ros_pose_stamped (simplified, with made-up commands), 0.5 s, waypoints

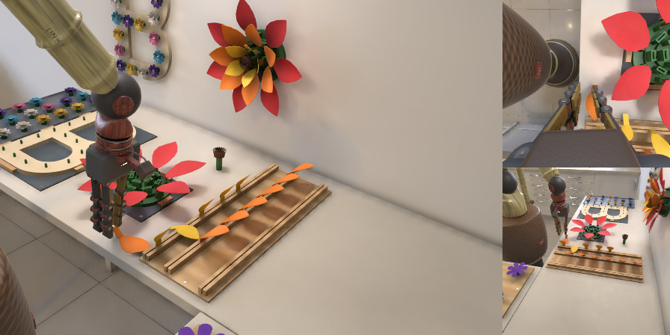R 385 5 46, -8 11 -99, 95 29 -4, 24. Base. Camera 53 -737 647, 59 62 -51, 74 -66 6
pose: {position: {x: 0.3848, y: 0.0049, z: 0.0457}, orientation: {x: -0.594, y: -0.802, z: -0.020, w: 0.065}}
gripper: {position: 0.0240}
base: {forward: 0.0000, left: 0.0000, turn_left: 0.000}

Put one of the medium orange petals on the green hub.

pose: {position: {x: 0.3922, y: 0.0351, z: 0.0421}, orientation: {x: -0.579, y: -0.781, z: 0.142, w: -0.186}}
base: {forward: 0.0002, left: 0.0001, turn_left: 0.000}
